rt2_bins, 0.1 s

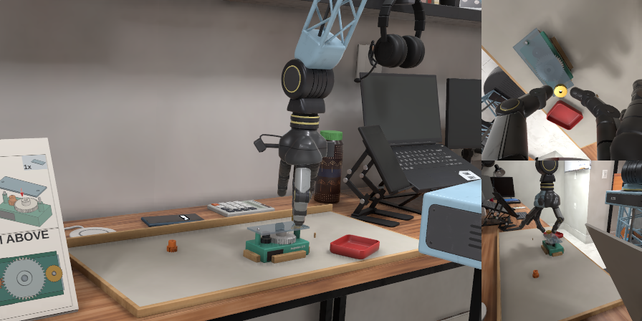R 607 -67 105, 1 0 -100, 68 -73 1, 31, tips 0 -29 176, 30 124 157, 0 26 177, -30 125 157. Base. Camera -203 962 422, 68 -71 -16, -72 -70 5

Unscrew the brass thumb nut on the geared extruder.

0 127 128 128 128 128 87 202 128 128 128 128 128 128 128 128 128 128 128 128 128 128 128
